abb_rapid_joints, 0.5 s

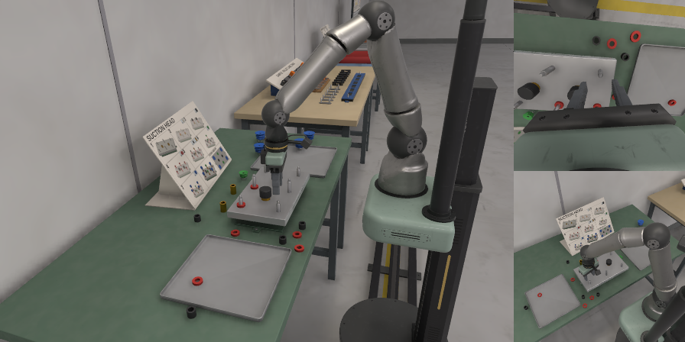R joints -28 15 8 119 -3 46 27, 387 238 147, 0 0 -100, -17 98 0, 46. Torso joints 522. Base. Camera 60 1218 700, 33 -84 -44, -94 -35 -5
MoveAbsJ [-27.9,14.8,7.6,118.8,-2.8,46.4,27.1], vmax, fine, tool0;
g_MoveTo 46.1;
Set_torso [522.3];
Set_base [0.0,0.0,0.0];

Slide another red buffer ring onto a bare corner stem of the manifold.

MoveAbsJ [-39.3,18.3,11.7,121.6,-5.8,40.5,40.2], vmax, fine, tool0;
Set_base [0.0,0.2,0.0];
